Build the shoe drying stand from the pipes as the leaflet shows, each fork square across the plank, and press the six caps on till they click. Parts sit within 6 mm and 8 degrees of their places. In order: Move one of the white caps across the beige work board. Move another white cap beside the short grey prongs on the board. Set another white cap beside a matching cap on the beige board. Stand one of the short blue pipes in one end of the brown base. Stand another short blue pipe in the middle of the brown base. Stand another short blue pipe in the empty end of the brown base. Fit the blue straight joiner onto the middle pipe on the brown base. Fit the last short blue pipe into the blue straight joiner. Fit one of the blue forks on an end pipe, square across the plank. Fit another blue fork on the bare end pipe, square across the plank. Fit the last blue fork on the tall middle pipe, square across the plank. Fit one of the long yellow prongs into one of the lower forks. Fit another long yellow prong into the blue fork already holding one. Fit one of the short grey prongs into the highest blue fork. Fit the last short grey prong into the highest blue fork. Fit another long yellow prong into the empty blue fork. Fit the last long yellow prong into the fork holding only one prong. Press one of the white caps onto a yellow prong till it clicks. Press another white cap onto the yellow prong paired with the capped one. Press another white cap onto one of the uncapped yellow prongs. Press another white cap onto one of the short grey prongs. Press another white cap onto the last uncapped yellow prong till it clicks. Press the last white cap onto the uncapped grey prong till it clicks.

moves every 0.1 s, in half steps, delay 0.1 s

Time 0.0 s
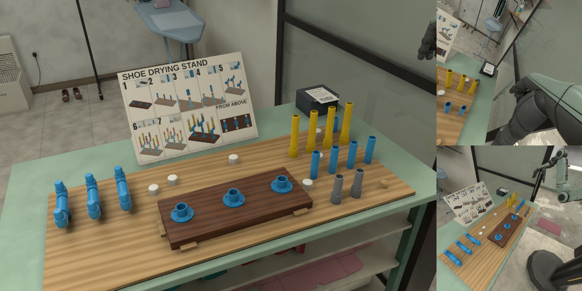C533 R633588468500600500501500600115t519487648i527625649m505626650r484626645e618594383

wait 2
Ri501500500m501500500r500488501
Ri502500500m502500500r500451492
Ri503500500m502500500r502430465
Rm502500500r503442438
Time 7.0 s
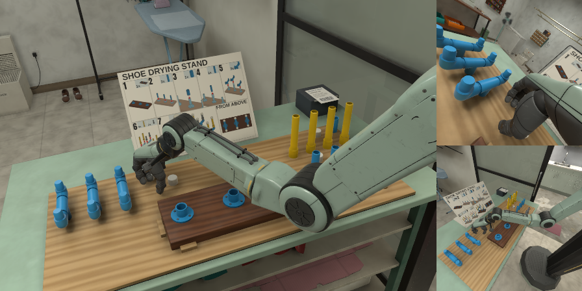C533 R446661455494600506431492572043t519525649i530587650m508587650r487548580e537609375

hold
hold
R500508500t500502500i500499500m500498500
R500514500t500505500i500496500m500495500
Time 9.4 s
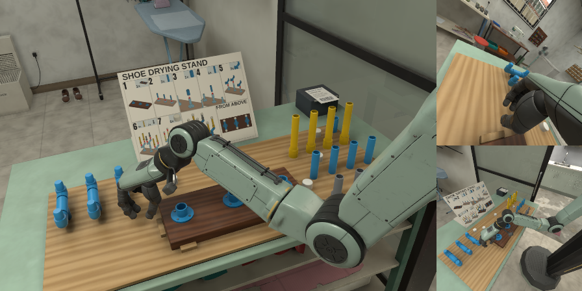C533 R443657418492600503403491522019t520537649i531575650m508575650r487548580e546616363

R485540494497490501500
R497528498
R500514500
hold
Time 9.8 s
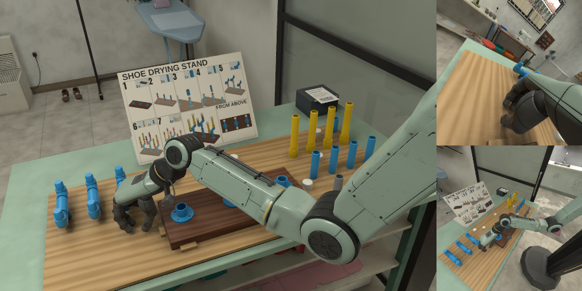C533 R441663417492600502402492517019t520537649i531575650m508575650r487548580e544616363

R500502500
hold
Rt500498500i500502500m500502500
Rt500494500i500506500m500506500
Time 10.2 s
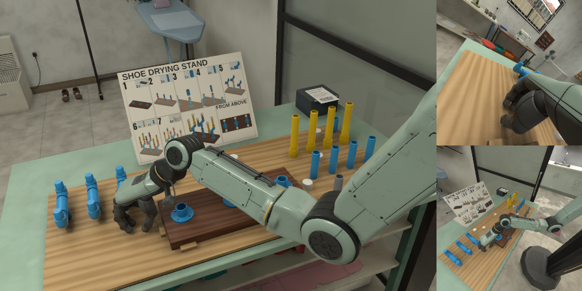C533 R441663417492600502402492518019t520537648i531575650m508575650r487548580e544616363

R500500500t500489500i500509500m500509500
R500498500t500484500i500510500m500510500
R500496500t500485500
R500496500t500490500
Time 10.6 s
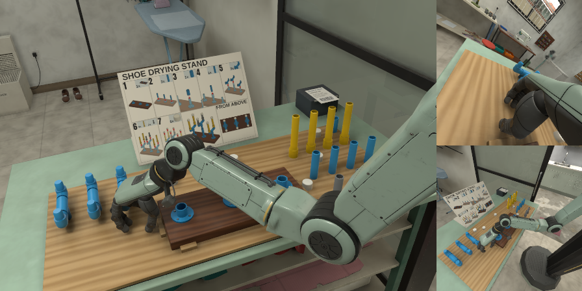C533 R441663417492600502402492517045t520522648i531586650m508586650r487548580e544616363

R500492500t500500501
R500478500t500505500
R503462502
R523448513502504501500
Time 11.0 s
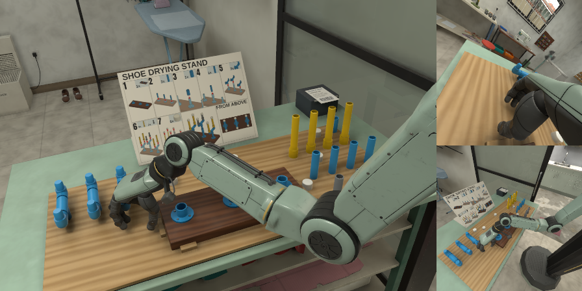C533 R441658417492600502402491517045t520523648i531587650m508587650r487548580e544616364

R545444530504508501500
R553456553503508499500
R547474573499508497500
R537492588498508496500
